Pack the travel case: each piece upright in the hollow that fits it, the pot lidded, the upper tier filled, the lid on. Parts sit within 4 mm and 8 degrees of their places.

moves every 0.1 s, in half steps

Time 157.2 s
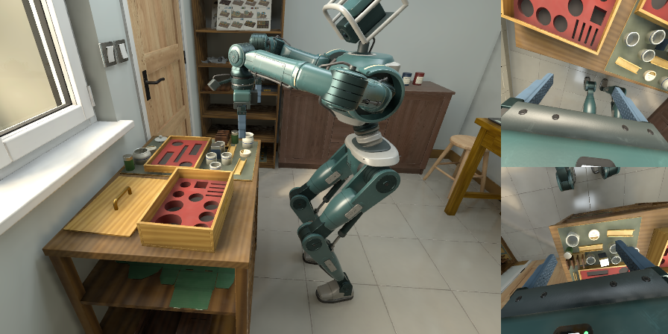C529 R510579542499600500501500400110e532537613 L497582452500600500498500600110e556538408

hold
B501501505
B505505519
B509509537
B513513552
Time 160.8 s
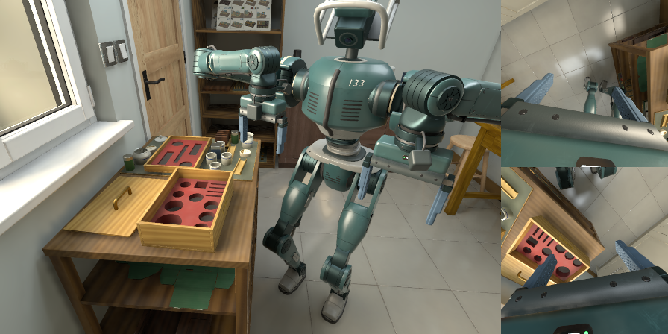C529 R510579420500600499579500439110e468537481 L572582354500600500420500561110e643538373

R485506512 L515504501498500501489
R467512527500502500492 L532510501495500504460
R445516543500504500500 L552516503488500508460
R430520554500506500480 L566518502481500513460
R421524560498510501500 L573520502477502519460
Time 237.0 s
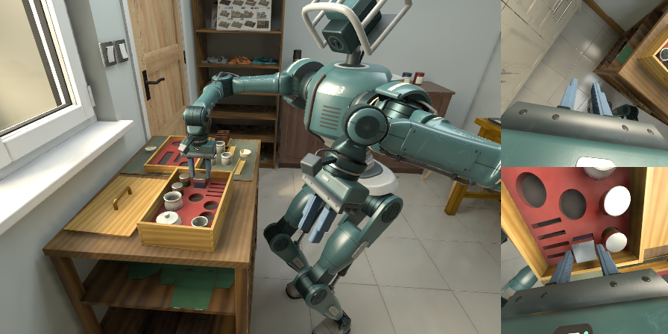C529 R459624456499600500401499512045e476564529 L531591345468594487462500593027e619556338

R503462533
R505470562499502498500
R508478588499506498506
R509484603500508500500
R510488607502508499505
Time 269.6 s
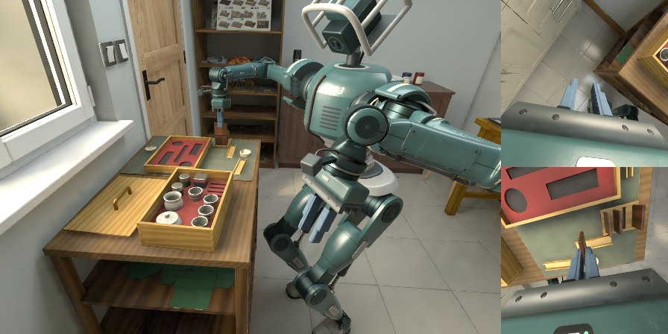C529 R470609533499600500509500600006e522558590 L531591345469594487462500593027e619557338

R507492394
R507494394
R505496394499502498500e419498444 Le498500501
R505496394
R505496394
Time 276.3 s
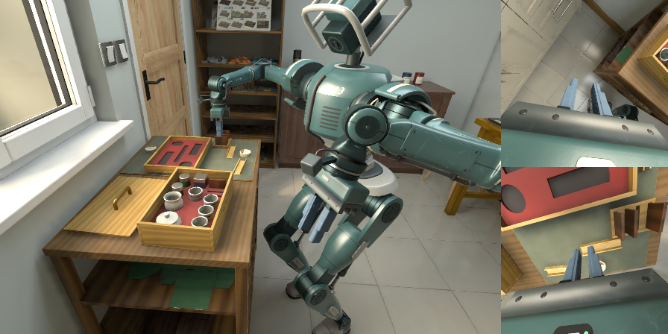C529 R469618535499600500510500600014e520559589 L531591345468594487462500593027e619557338

R492516598
R495520580e545498518
R496520554
R497516529
R500508511
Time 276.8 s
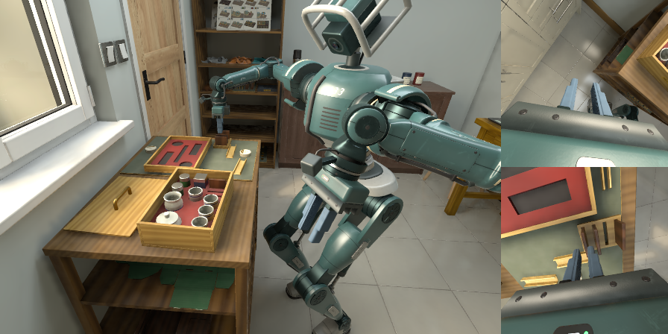C529 R467622553499600500509500600014e531558593 L531590345468594487462500593027e619557338

hold
hold
R500512500
R502526499500498500500
R502536499
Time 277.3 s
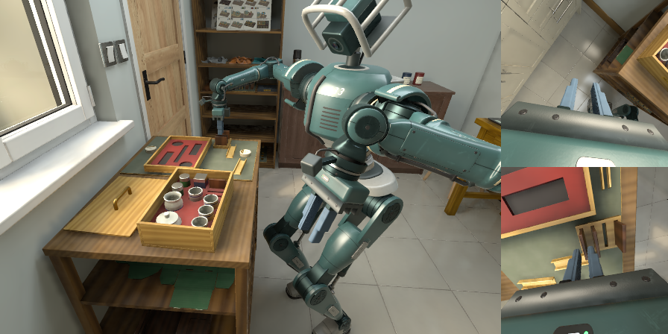C529 R468625553499600500509500600014e530558593 L531591345468594487462500593027e619557338

R500538500
R500532500
R500524500
R500512500
hold
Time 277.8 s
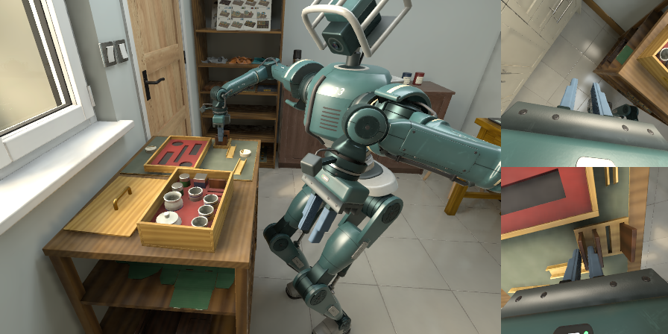C529 R468633553499600501508500600014e529558593 L531591345468594487462500593027e619557338

R500500500
R500500500500500500486
hold
hold
hold
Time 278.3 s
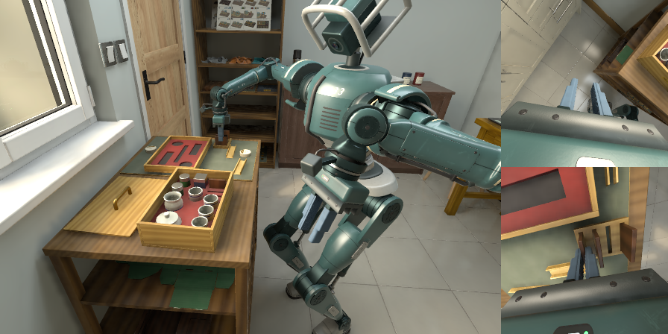C529 R468633553499600501508500600006e529558593 L531591345468594487462500593027e619557338

R500490500
R500470500
R501460491
R502460476
R502464453
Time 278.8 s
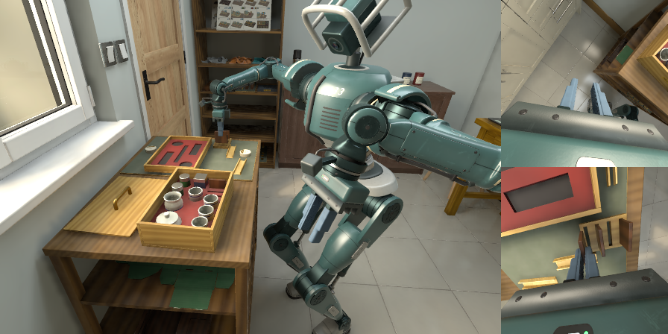C529 R468624550499600500509500600006e529558593 L531591345468594487462500593027e619557338

R502468427
R503472408
R504476399
R506480396e426508465
R506480396500502500500e423502457
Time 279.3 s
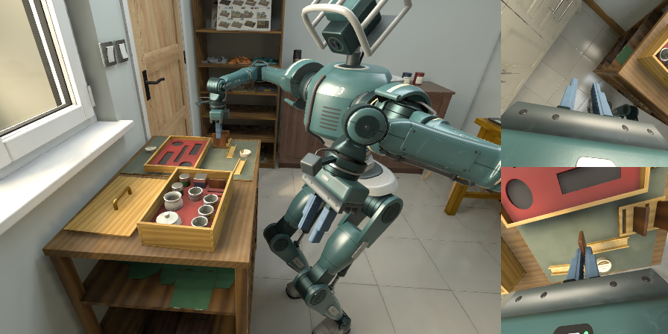C529 R469617523499600501509499600006e514560586 L530590345468594487462500593027e619557338

R505482394e421500450
R505484394
R505484394
R505486394498502501500
R505488394
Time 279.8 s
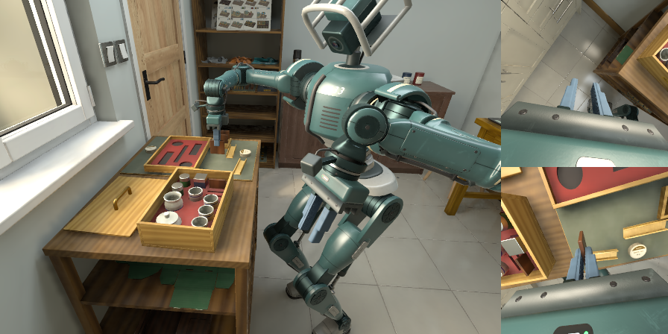C529 R470613494499600501510500599006e493561568 L531590345468594487462500593027e619557338

R505488394
R505490394e446494409 Le500500500
R505490394498502501500e453492404
R505492394e461498403
R505494394e469500401
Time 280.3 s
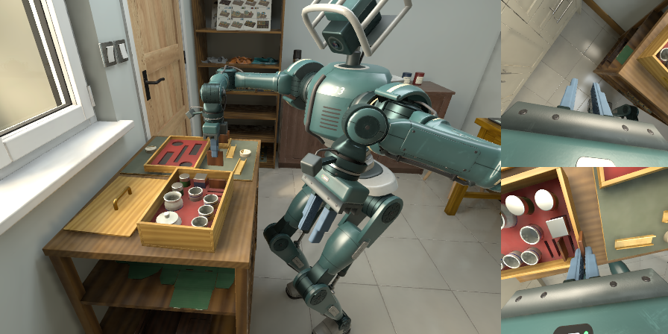C529 R472610464499600500511500599006e478560542 L531591345469594487462501593027e619557338

R505496394e477498398
R504500397500502500500e485498397
R503506408e493500413
R504512427498500501500
R503524454
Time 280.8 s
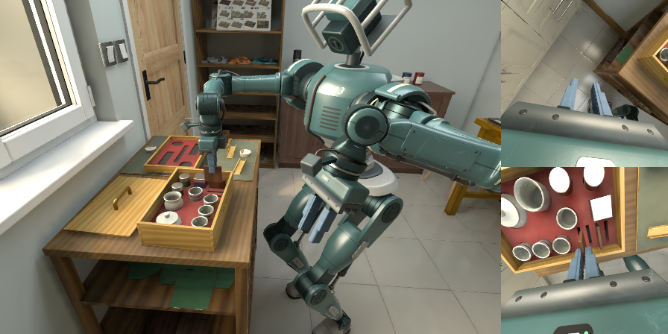C529 R473612440499600500512500599006e475560516 L531591345468594487462500593027e619557338

R500542481
R499550496
R500544500
R500530500
hold
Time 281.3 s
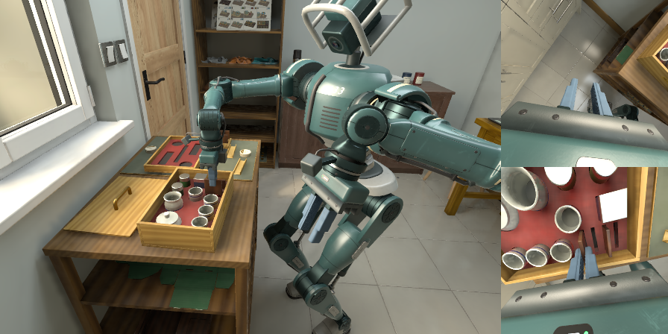C529 R473622439499600500512500599006e475565514 L531591345468594487462500593027e619557338

R500502500
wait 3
R503502501
R502504499
R502508499
R500510500
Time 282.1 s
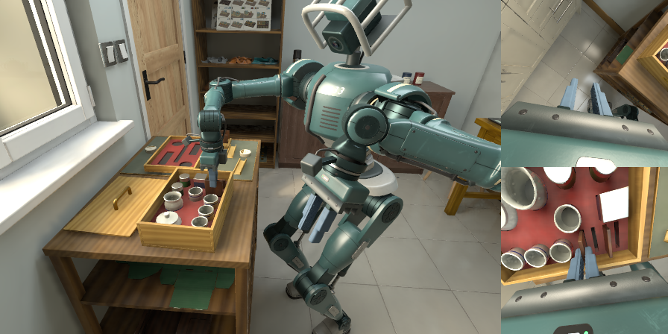C529 R473623439499600499512501599006e475566514 L531591345468594487462500593027e619557338

R500512500
R500510500
R500510500
R500510500
R500510500
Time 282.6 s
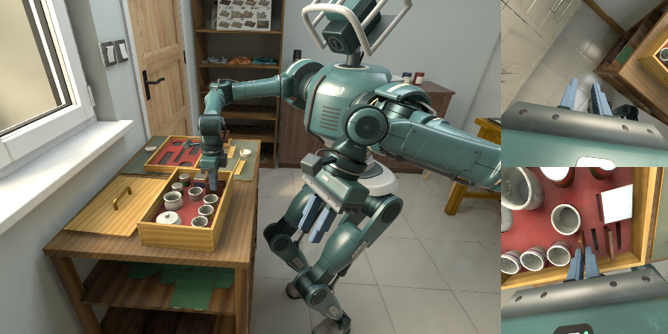C529 R473626439499600500512500599006e475568514 L531591345468594487462500593027e619557338

R500510500
R500510500
R500510500
R500510500
R500508500
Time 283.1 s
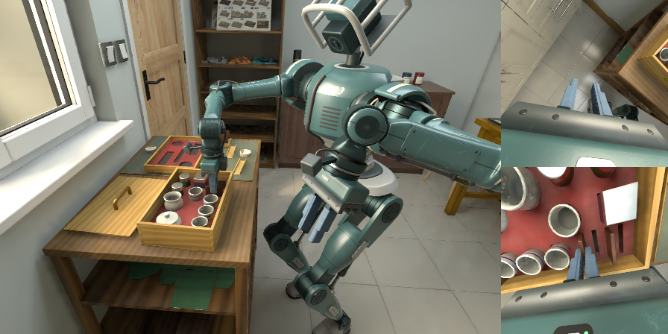C529 R473629439499600500512501599006e475569514 L531591345468594487462500593027e619557338

hold
R500500500
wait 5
R500500500500500500510
R500500500500500500505
hold
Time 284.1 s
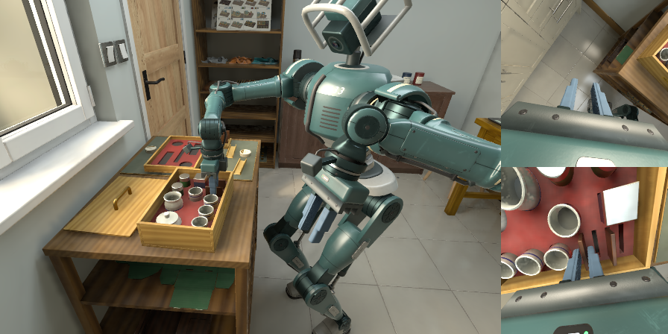C529 R473629439499600500512501599011e475569514 L531591345468594487462500593027e619557338

hold
R500496500
R500480500
R499464503
R499460515
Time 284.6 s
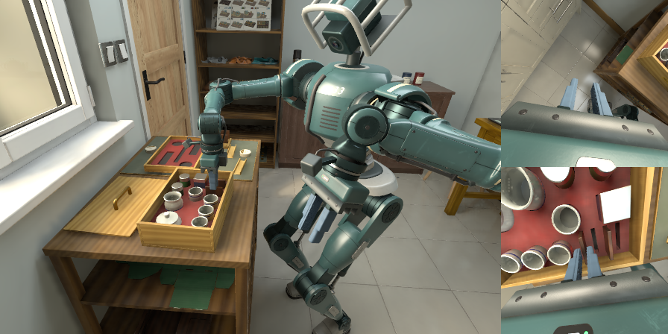C529 R473624439499600499512501599011e475567514 L531591345468594487462500593027e619557338

R499466534
R498474560
R496482584
R495486599
R497488605500500500503
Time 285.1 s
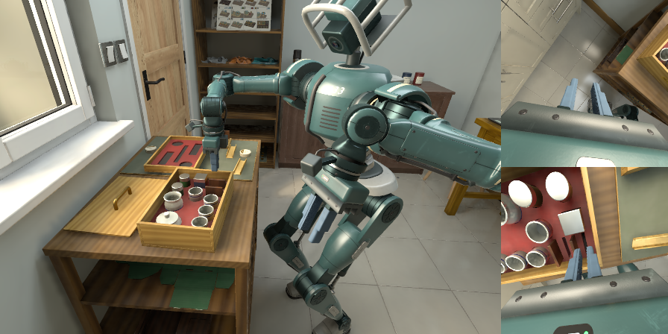C529 R472618460499600499512501599011e476564533 L531591345468594487462500593027e619557338

R497492605
R495494606502498499500
R495496606
R495496606
R495498606
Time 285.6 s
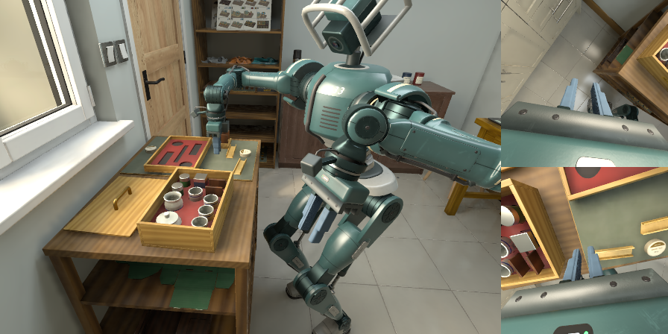C529 R471616490498600499511501599014e487562561 L531591345468594487462500593027e619557338

R495500606
R495500606501498497500
R495500606
R494500604
R494502604
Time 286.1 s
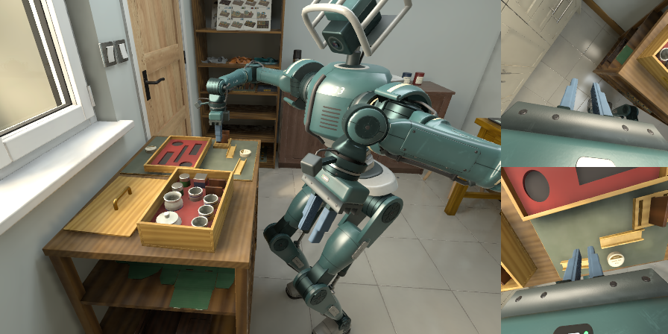C529 R470617519500600500510500599014e507561582 L531591345468594487462500593027e619557338

R495504606
R495506606501498502500
R495508606
R494510604
R494512598e553498519
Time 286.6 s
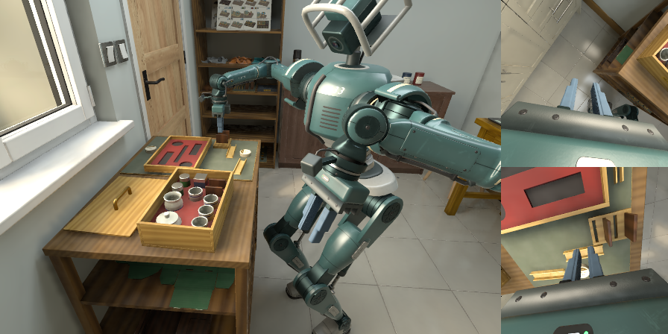C529 R468619548499600500509500600014e528557592 L531591345468594487462500593027e619557338

R497516586e543500514
R498520560e526500508
R497518535
R499512515
hold
